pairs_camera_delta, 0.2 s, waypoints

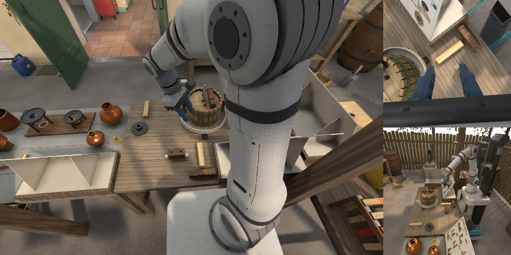R -13 -52 631, 38 63 67, -45 76 -46, 38. Base. Head -5 53. Camera 819, 0 -60 -80

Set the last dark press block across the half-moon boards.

position x=-2 y=+66 z=-6 rotation rx=-2.0 ry=-6.3 rz=-3.4 | base forward=+0 left=+0 turn_left=+0.0 | head pan=-0.1 tilt=+0.0
